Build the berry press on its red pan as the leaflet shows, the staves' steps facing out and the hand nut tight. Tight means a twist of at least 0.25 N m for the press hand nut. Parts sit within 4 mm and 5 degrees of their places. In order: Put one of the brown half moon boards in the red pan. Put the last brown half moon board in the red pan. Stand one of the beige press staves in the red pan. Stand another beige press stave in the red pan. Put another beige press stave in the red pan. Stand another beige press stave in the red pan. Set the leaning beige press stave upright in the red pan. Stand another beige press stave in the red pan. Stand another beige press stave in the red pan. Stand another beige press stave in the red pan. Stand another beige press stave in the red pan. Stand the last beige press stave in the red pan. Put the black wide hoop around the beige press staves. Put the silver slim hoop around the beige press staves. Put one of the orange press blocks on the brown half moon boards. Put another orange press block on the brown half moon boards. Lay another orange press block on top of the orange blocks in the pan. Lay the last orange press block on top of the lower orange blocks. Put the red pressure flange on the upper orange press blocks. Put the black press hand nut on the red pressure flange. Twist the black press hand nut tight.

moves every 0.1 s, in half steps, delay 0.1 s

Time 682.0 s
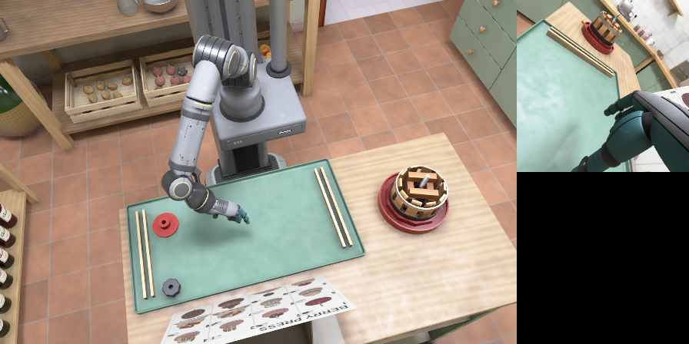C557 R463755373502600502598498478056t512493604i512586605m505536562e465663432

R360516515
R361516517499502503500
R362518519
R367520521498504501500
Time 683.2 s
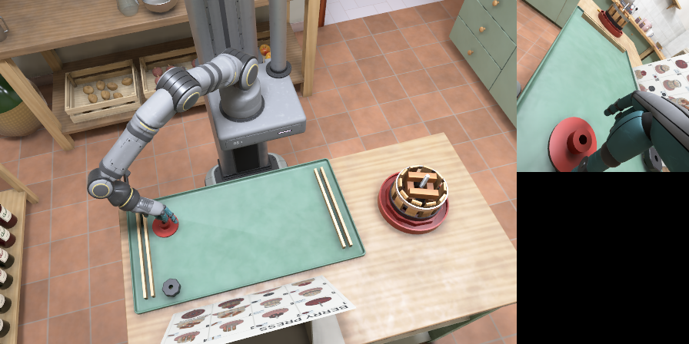C557 R413765380500600500597500475056t512493604i512586605m505536562e440682426

hold
hold
hold
R502500499
R504500499
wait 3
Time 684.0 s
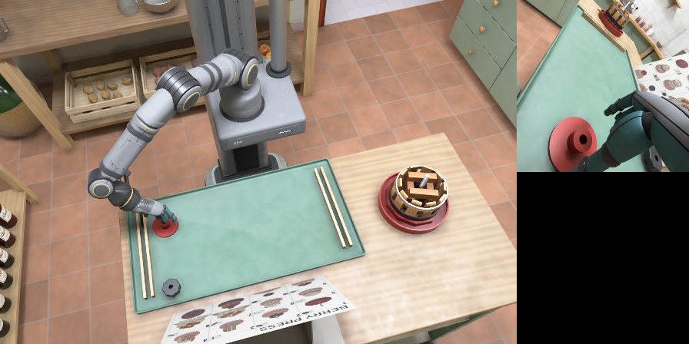C557 R413765379500600500597500475056t512493604i512586605m505536562e441682426

Ri501500500
Rt500499500i502501501m500500504
Rt500498500i504502500m499502518
Rt500498499i505502500m499520535
Rt500497499i505502499m500547536
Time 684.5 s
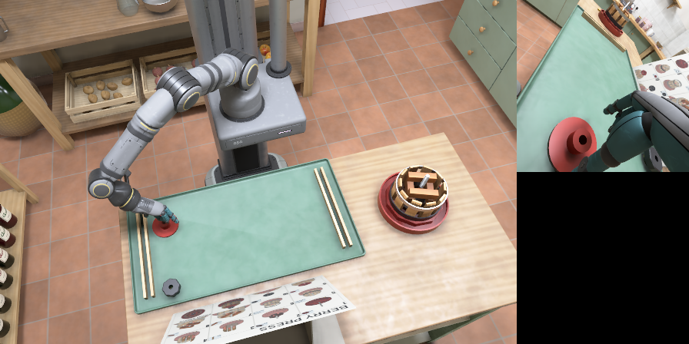C557 R413765379500600500597500475057t512492604i515587605m505536575e441682426

Ri504503499m501545523
Rm501532507
Rm501515500
hold
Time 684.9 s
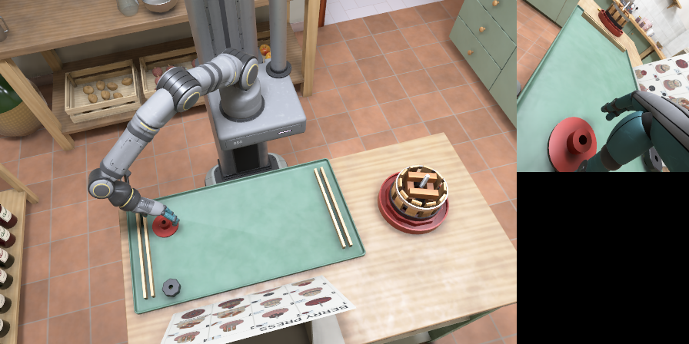C557 R413765379500600500597500475081t512489603i520587605m505585606e441682426

hold
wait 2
Rt500507501i500498500m500497500
Rt500513501i500492500m500492500
Rt500515501i500490500m500488500
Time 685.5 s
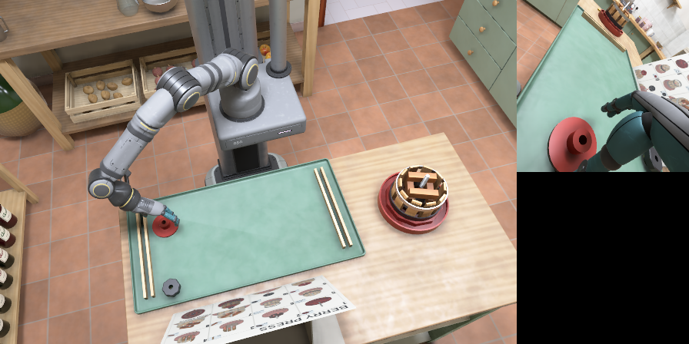C557 R413765379500600500597500475081t512491604i520586605m506589605e441682426

Rt500512500i500492499m500488500
Rt500506500i500492499m500489500
Rt500504500i500496500m500495500
Rt500503500i500499500m500499500
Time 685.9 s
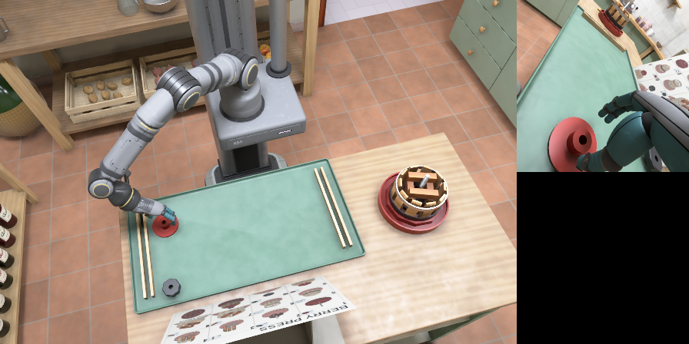C557 R413765379500600500597500475056t513506604i520574605m506574605e441682426

Rt500501500i500498500m500498500
R500502500
R500512500
R501524502
R501536502
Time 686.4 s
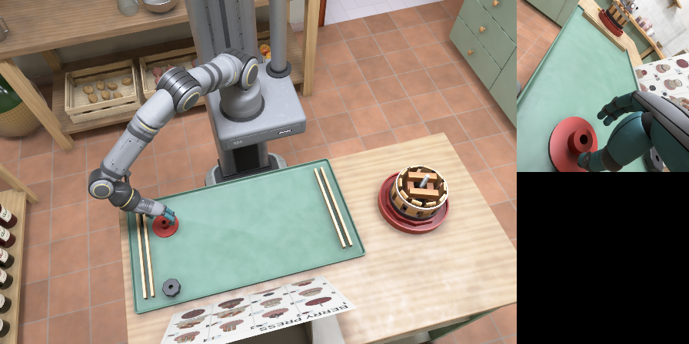C557 R413766380500600500597500475050t513508604i520570605m505571605e441682426

R501540502
R500538500
R500532500e500520489
Re501514491
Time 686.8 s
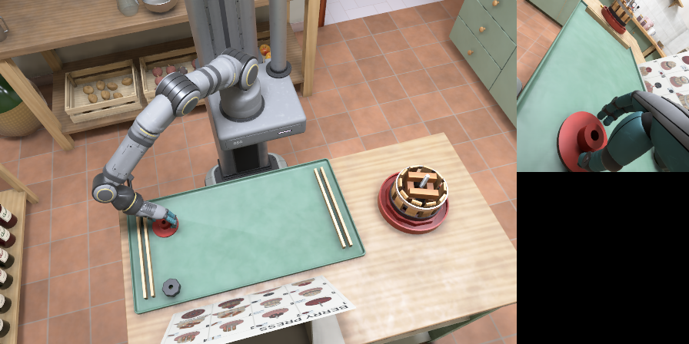C557 R413772380500600500597500475050t513508604i520570605m505571605e439685425

R502510499
hold
hold
hold
R500500500t500503500i500497500m500497500
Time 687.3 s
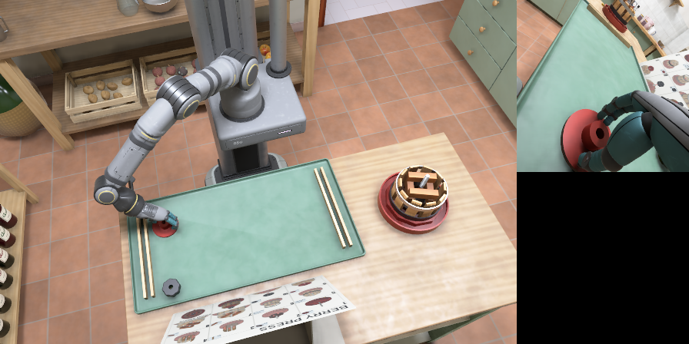C557 R413774380500600500597500475050t513508604i520570605m505571605e440687424

Rt500505500i500495500m500495500
Rt500505500i500495500m500495500
Rt500504500i500495500m500495500
Rt500504500i500495500m500495500
Rt500504500i500495500m500495500
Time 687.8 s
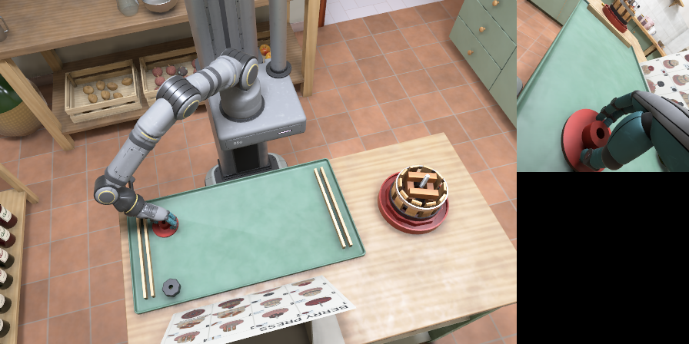C557 R413774380500600500597500475040t513513604i520565605m505565605e440687424

Rt500504500i500495500m500495500
Rt500504500i500495500m500495500
Rt500504500i500495500m500495500
Rt500504500i501500500m500495500
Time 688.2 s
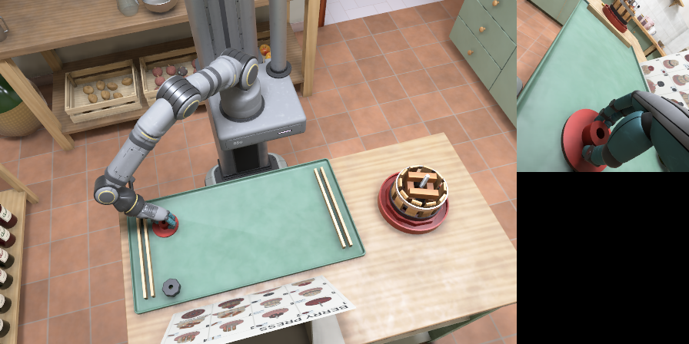C557 R413774380500600500597500475029t513517604i520559605m505559605e440687424

R500498500t500502500i500499500m500499500
R500490500t500507498i499496499m500497498
R500478500t501511497i499494498m500495497
R500462500t500509498i499495499m500495498
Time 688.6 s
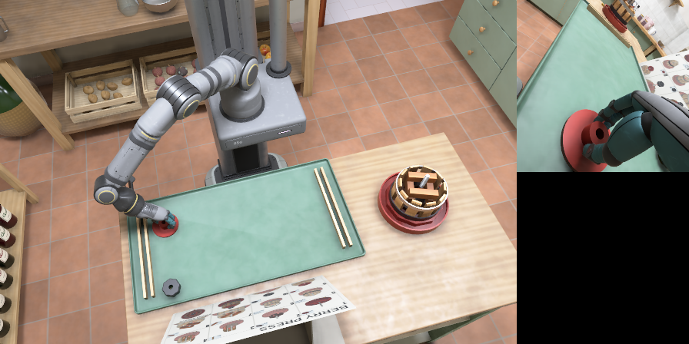C557 R413774380500600500597500475026t513519604i520557605m505557605e440686424

R502452499t500509498i500495499m500494498
R502450499t500510498m500493498
R502456499t500512498i499495499m499492498
R499470498t501513497i499495499
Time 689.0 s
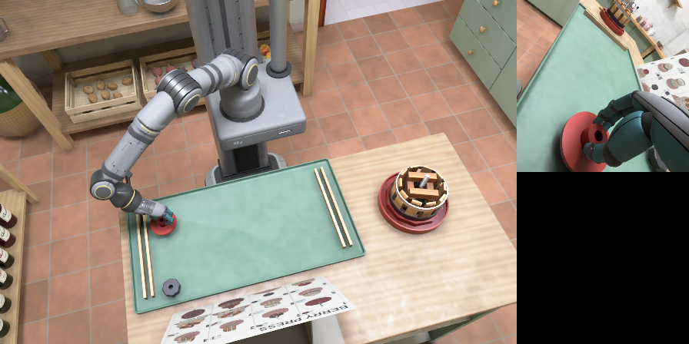C557 R413767380500600500597500475024t513520604i520556605m506557605e441683426

hold
Rm500492497
hold
hold
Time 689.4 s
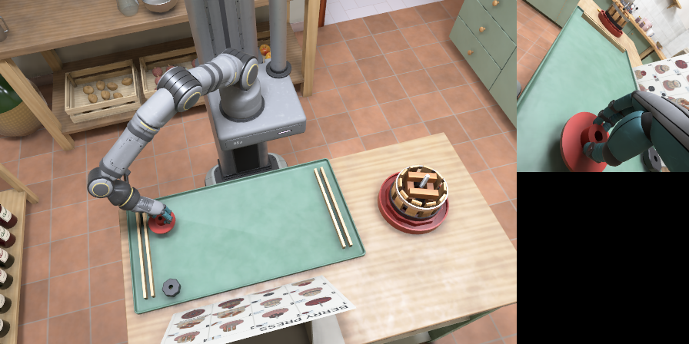C557 R413764380500600500597500475023t513520604i520556605m505557606e441681426

R515486501
R533476502
R563466504
R590462506500498500500
R612462507
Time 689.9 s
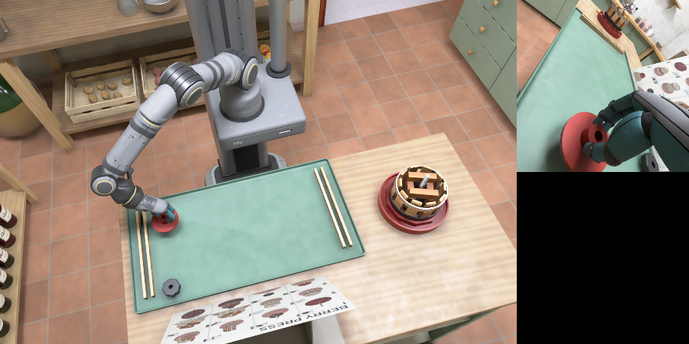C557 R417762380500600500597500475023t513520604i520556605m505557606e444677427

R623462509502496499500
R628464511t499512497
R632466509e566444539
R637468510499498498500e563448542
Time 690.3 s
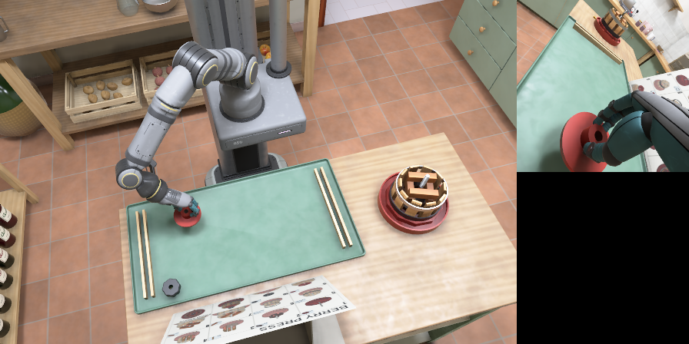C557 R436756381500600500597500476023t513520604i520556605m505557606e454666432

R637468510499498498500
R637470510
R637468510502496499500
R637468510
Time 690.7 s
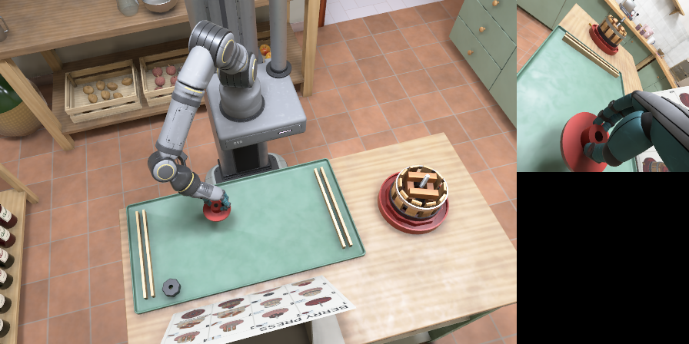C557 R458751383500600500597500477023t513520604i520555605m505557606e464658440

R637468510
R637470510499498498500
R637470510
R637468510499496498500
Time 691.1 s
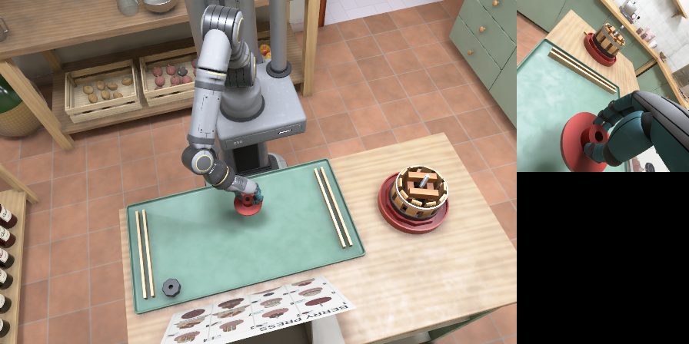C557 R481746384500600500598500478023t513520604i520555605m505557606e471653448

R637468510
R636468508
R636468508499498498500
R634468509
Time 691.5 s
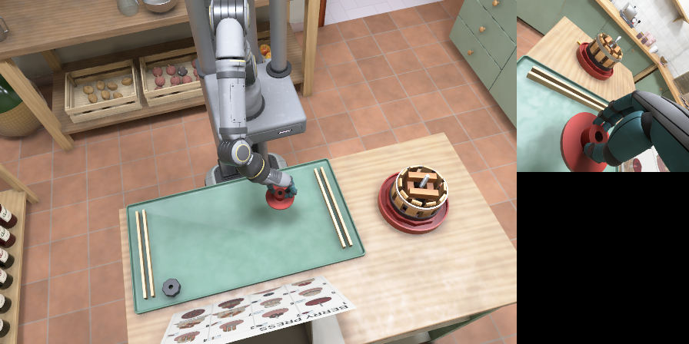C557 R503742386500600500598500480023t513520604i520555605m505557606e475651453

R635468511499496498500
R635468511
R637468510
R637468510499498498500
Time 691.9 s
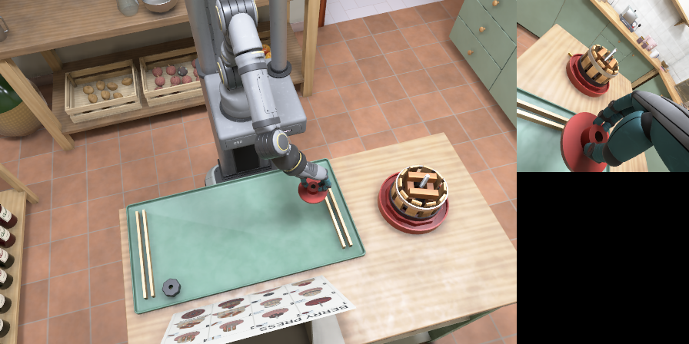C557 R526737387500600500598500481023t513520604i520555605m505557606e479651454

R637470510
R636468508499498498500
R637468510
R634468509499498498500
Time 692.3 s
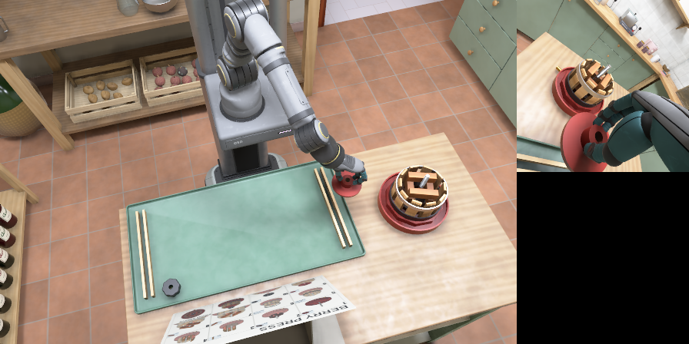C557 R548732389500600500598500483023t513520604i520555605m505557606e485653451

R634470509499496498500
R632470509
R630472508e575540482
R628474509497498499500e577546483
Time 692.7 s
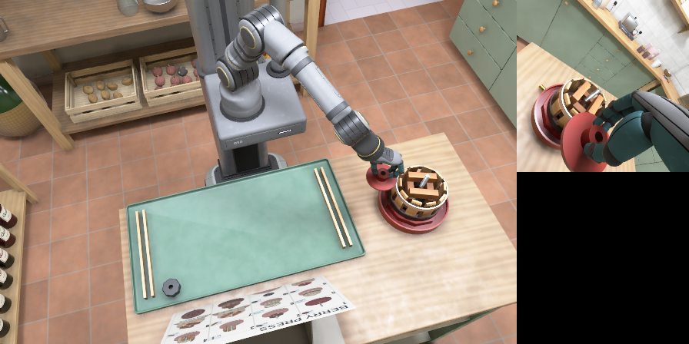C557 R571727390501600500599499484023t513520604i520555605m505557606e494658447

R621478509e577554483
R612486508497498499500e575560482
R599498507
R565516503
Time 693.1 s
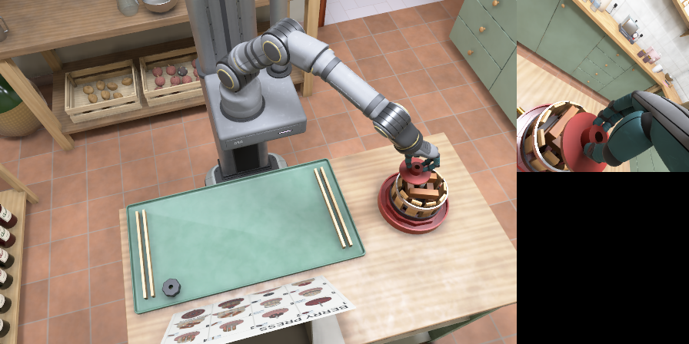C557 R591724392500600500599500485023t513521604i520555605m505557606e506666444

R535530502
R508526499
R499514498
hold
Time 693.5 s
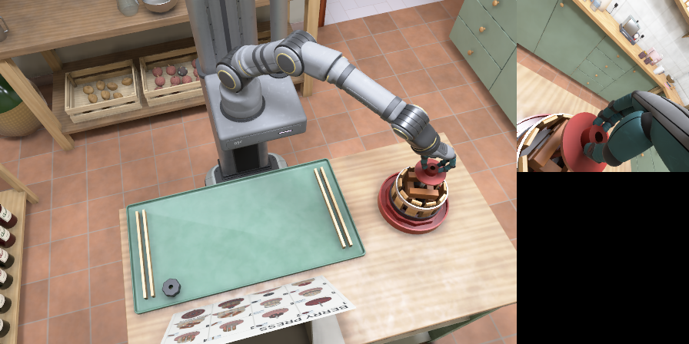C557 R600728392501600499599499486023t513521604i520555605m505557606e512672442

hold
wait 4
R496496500
hold
hold
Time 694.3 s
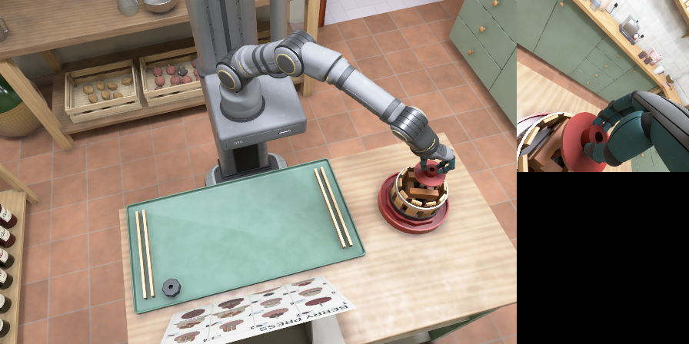C557 R600729392501600499599499486023t513521604i520555605m505557606e512672442

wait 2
R496498501498502501500
R496500501496504500500
R497502503496504500500
R496508501
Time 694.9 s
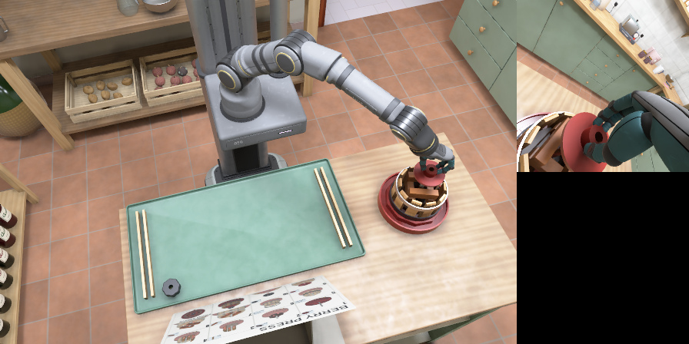C557 R600729392501600498599499485023t513521604i520555605m505557606e512672443

R498512501t501512497m500491496
R498516501
R498516501
R497512499
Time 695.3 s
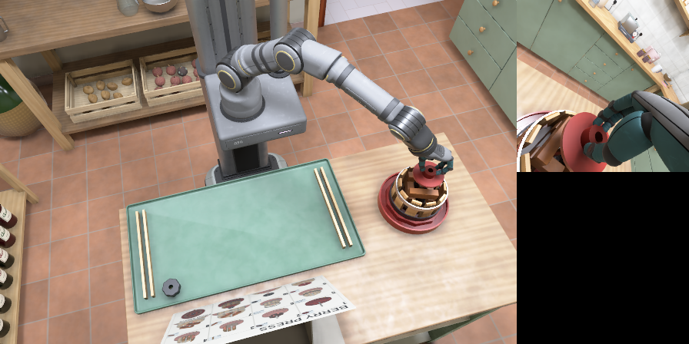C557 R600731393501600497599499484023t513520604i520555605m505557605e512671443

hold
hold
hold
R498510501
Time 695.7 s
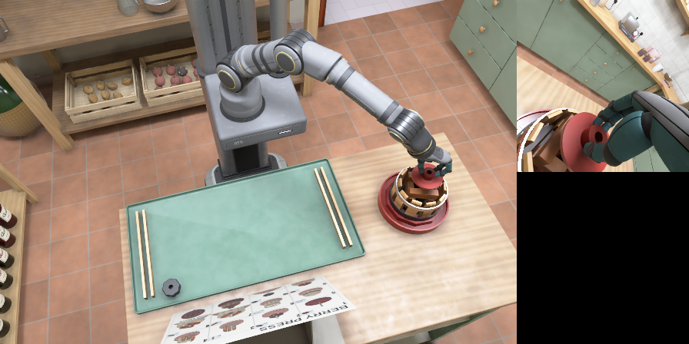C557 R600733393501600497599499484023t513520604i520555605m505557605e512672443

R498522501
R498536501
R497538499
R497534499
